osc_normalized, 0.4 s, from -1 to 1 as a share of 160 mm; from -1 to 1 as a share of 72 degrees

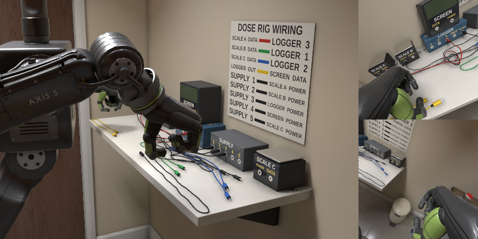R 278 -420 262, 0 23 -97, 96 26 6, 10, tips 18 29 106, 17 65 108, 6 43 74, -10 40 66, -21 39 60. L 228 611 100, 12 -19 -97, -96 -29 -6, 9, tips 18 -30 106, 17 -65 108, 6 -43 74, -10 -40 66, -22 -39 60. Base. Camera 146 -1071 504, 21 94 -25, 98 -22 1

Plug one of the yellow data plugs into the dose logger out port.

[0.001, 0.002, 0.000, 0.000, 0.000, 0.000, 0.79, 0.000, 0.000, 0.000, 0.000, 0.000, 0.000, 0.000, 0.000, 0.000, 0.000, 0.000, 0.000, 0.000, 0.000, 0.000, 0.000, 0.002, -0.323, 0.002, 0.006, 0.006, 0.81, 0.000, 0.000, 0.000, 0.000, 0.000, 0.000, 0.000, 0.000, 0.000, 0.000, 0.000, 0.000, 0.000, 0.000, 0.000, 0.000, 0.000, 0.000]
